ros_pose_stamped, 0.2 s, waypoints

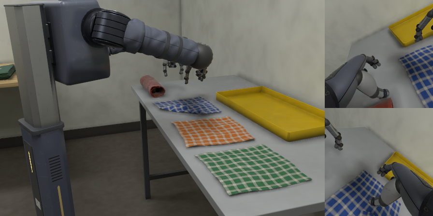R 646 9 128, 4 22 -98, 100 -9 2, 73, tips 15 3 124, 24 91 126, 6 91 125, -10 40 66, -21 39 60. L 681 197 128, -4 -22 -98, -96 28 -2, 73, tips 15 -3 125, 24 -91 125, 6 -91 126, -10 -40 66, -21 -39 59. Base. Camera -486 -1151 530, 59 74 -32, 77 -63 -4
right_pose: {position: {x: 0.6462, y: 0.0085, z: 0.1284}, orientation: {x: -0.732, y: -0.672, z: -0.088, w: 0.067}}
right_gripper: {position: 0.0728}
right_thumb: {thumb_x: 0.0147, thumb_y: 0.0032, thumb_z: 0.1242}
right_index: {index_x: 0.0235, index_y: 0.0910, index_z: 0.1257}
right_middle: {middle_x: 0.0062, middle_y: 0.0911, middle_z: 0.1253}
right_ring: {ring_x: -0.0095, ring_y: 0.0405, ring_z: 0.0657}
right_little: {little_x: -0.0215, little_y: 0.0389, little_z: 0.0597}
left_pose: {position: {x: 0.6806, y: 0.1975, z: 0.1283}, orientation: {x: 0.596, y: -0.796, z: 0.075, w: 0.081}}
left_gripper: {position: 0.0728}
left_thumb: {thumb_x: 0.0152, thumb_y: -0.0030, thumb_z: 0.1245}
left_index: {index_x: 0.0236, index_y: -0.0908, index_z: 0.1253}
left_middle: {middle_x: 0.0061, middle_y: -0.0908, middle_z: 0.1256}
left_ring: {ring_x: -0.0101, ring_y: -0.0400, ring_z: 0.0661}
left_little: {little_x: -0.0213, little_y: -0.0391, little_z: 0.0595}
base: {forward: 0.0000, left: 0.0000, turn_left: 0.000}

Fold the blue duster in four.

right_pose: {position: {x: 0.6459, y: 0.0089, z: 0.1287}, orientation: {x: -0.732, y: -0.672, z: -0.088, w: 0.067}}
right_gripper: {position: 0.0724}
right_thumb: {thumb_x: 0.0151, thumb_y: 0.0034, thumb_z: 0.1242}
right_index: {index_x: 0.0236, index_y: 0.0915, index_z: 0.1258}
right_middle: {middle_x: 0.0062, middle_y: 0.0910, middle_z: 0.1253}
right_ring: {ring_x: -0.0095, ring_y: 0.0406, ring_z: 0.0653}
right_little: {little_x: -0.0212, little_y: 0.0389, little_z: 0.0591}
left_pose: {position: {x: 0.6804, y: 0.1978, z: 0.1286}, orientation: {x: 0.596, y: -0.795, z: 0.076, w: 0.081}}
left_thumb: {thumb_x: 0.0154, thumb_y: -0.0030, thumb_z: 0.1245}
left_index: {index_x: 0.0237, index_y: -0.0913, index_z: 0.1258}
left_ring: {ring_x: -0.0102, ring_y: -0.0399, ring_z: 0.0661}
left_little: {little_x: -0.0210, little_y: -0.0390, little_z: 0.0595}
base: {forward: 0.0000, left: 0.0000, turn_left: -0.091}
